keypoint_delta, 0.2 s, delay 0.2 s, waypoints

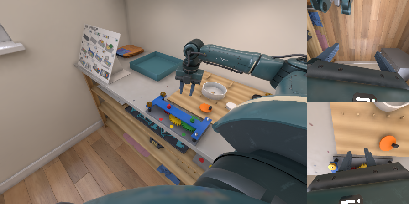R 161 380 498, 4 100 2, 90 -3 -43, 37. L -370 305 -31, 0 100 0, -81 0 -59, 110. Base. Head -36 42. Camera 455, 0 67 74, 100 0 0

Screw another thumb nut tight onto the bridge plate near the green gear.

R500501500500499500500500500 L501500500500500499500501499 B437445500
